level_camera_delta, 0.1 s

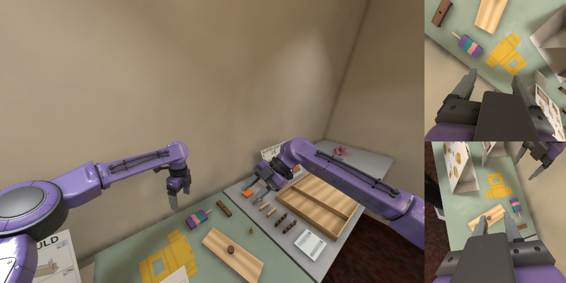R 131 361 382, -64 77 -6, -44 -30 85, 38. L -130 446 446, -1 100 -3, -37 -3 -93, 80. Base. Camera 1586, 0 39 92, 100 0 0

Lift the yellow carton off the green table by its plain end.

R493509505515485508500 L486580508501528499500 B500500500
